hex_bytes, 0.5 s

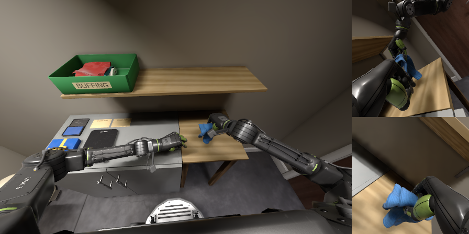R 178 494 370, -10 97 23, -17 -25 95, 5, tips 15 31 124, 16 57 125, 7 45 63, -10 43 56, -22 42 51. L 46 563 297, 64 74 21, -71 67 -22, 0, tips 21 -44 80, 18 -48 124, 6 -43 74, -10 -40 66, -22 -38 60. Base. Camera 1441, 0 75 67, 100 0 0

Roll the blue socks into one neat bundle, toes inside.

80280F86C68380F7EDFFF800800800800800800800800800800800800800800800800800800800800800FFF800800800800800800800800800800800800800800800800800800
